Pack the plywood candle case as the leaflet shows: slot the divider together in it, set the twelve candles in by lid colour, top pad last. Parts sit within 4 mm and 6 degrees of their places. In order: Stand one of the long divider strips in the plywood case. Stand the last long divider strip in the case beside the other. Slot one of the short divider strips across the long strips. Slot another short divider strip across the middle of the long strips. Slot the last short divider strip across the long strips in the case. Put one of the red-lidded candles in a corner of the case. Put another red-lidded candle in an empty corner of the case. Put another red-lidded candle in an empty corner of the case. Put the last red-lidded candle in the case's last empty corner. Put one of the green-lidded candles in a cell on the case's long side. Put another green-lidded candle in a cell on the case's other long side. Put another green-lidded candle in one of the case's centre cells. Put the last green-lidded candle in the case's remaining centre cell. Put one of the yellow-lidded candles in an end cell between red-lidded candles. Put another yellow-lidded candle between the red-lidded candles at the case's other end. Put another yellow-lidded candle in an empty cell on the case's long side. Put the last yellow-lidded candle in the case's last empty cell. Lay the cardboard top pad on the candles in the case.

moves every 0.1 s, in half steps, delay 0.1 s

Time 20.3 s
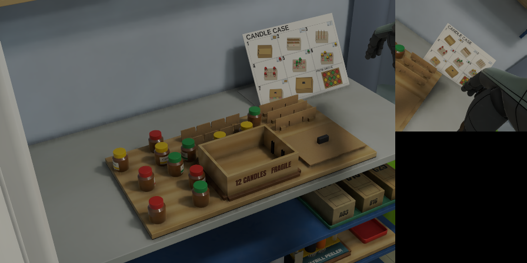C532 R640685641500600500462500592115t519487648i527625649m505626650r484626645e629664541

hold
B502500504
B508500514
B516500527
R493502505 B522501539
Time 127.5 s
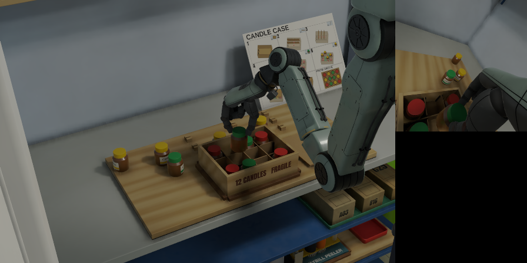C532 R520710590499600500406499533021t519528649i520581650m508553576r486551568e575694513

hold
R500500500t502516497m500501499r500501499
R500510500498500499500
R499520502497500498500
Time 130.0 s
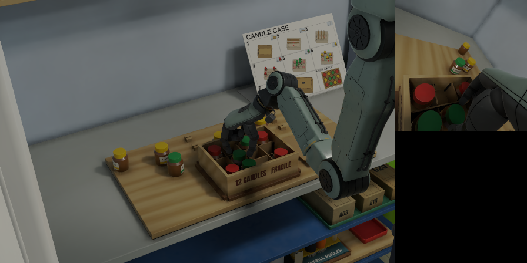C532 R520729590501600498406501533028t519523649i519588650m508552584r486548574e577695508

R448466503
R420484504500500500500m500500502r500500502
R397494506
R384498508502500501500m500500501
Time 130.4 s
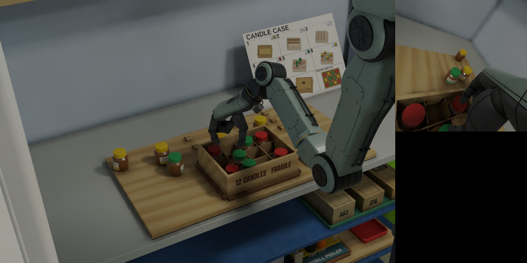C532 R509722591501600498406502533032t519521649i520592650m508553588r486548579e573693513

R378500506
R381502505503500502500
R395506505
R412512504
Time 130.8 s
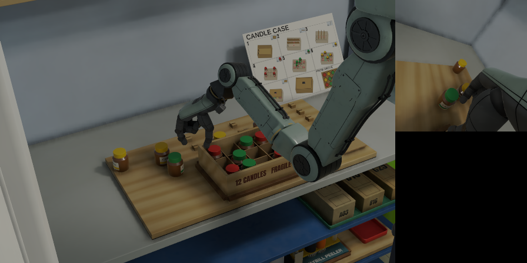C532 R483722592502600499406502533033t519521649i520592650m508552589r486548580e561689521

R446518504
R476520501
R494514498
hold
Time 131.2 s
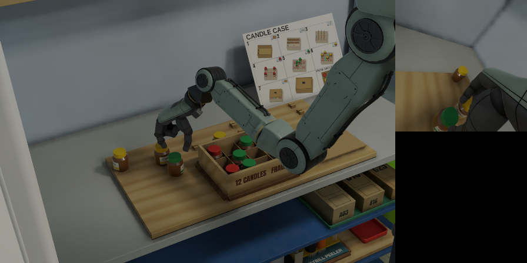C532 R470725593501600500406501533033t519520649i520592650m508553589r486548580e554687524

hold
R500502500
R500504500t500502500i500498500
R500510500t500503500i500497500
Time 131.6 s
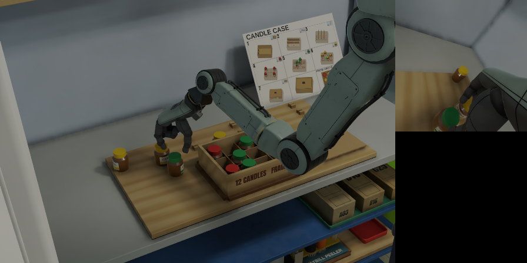C532 R470726593501600500406500533033t519520649i520592650m508552589r486548580e555687524

R500518500t501508499i501492499m500500498r500500498
R499526502501500503500t500501500i500499500m500500501r501500500
R499528502t500505499i500495499m500500499r500500499
R500526500t499499500i499500500m500500501r500500501
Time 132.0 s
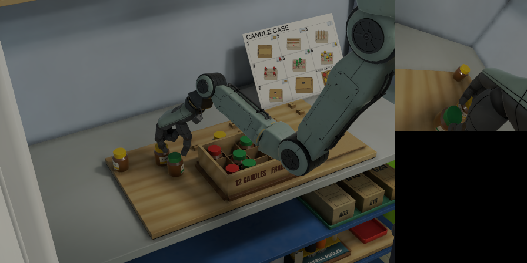C532 R470730593500600500406500533025t520526648i520587650m508552588r487548579e555687523

R500520500t500503500i500496500
R500512500t500503501m500500501
R500504500i500496500
Rt500499500i500496500
